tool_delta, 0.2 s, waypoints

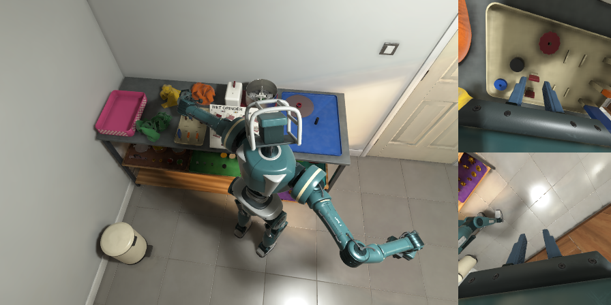R 717 1430 295, 0 100 0, 80 0 -59, 33. L -328 1519 1246, 0 100 0, -12 0 -99, 34. Base. Camera 1578, -4 85 52, 100 4 0

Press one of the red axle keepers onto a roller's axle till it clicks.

R500500500 L501500504500499501500 B500500500
